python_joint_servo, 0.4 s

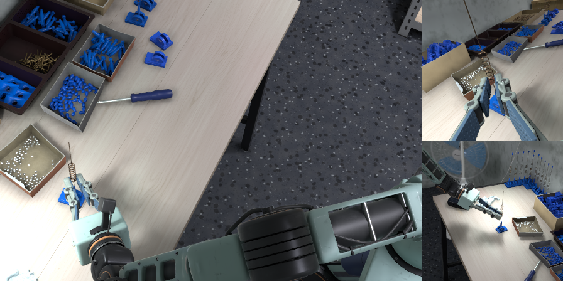R joints -54 68 -24 89 -75 49 -31, 658 144 89, 72 -60 -34, -64 -77 0, 11. Torso joints 324. Camera 225 703 1295, 17 -54 -83, -90 -43 10
arm.servo_j([-0.938, 1.189, -0.427, 1.546, -1.305, 0.862, -0.541])
arm.gripper.move(0.011)
torso.move(0.324)

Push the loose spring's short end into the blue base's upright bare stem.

arm.servo_j([-0.933, 1.202, -0.427, 1.535, -1.308, 0.858, -0.537])
arm.gripper.move(0.000)
